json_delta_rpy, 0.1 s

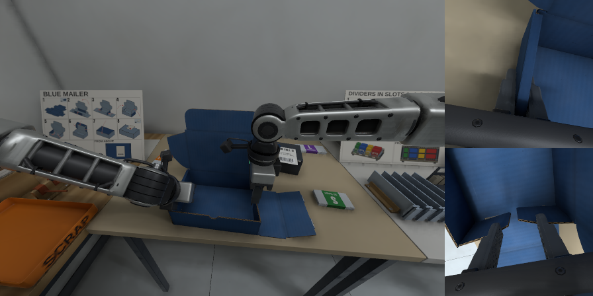R 408 -73 76, 4 0 -100, 100 -6 4, 45. L 433 140 24, 59 -5 -81, -8 -100 0, 10. Base. Camera 126 4 402, 83 4 -55, 5 -100 0

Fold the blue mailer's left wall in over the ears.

{"right": {"grip": 0.42}, "left": {"position": {"x": -0.2, "y": 1.4, "z": -1.1}, "rotation": {"roll": 2.0, "pitch": -0.5, "yaw": 2.0}, "grip": 0.18}}
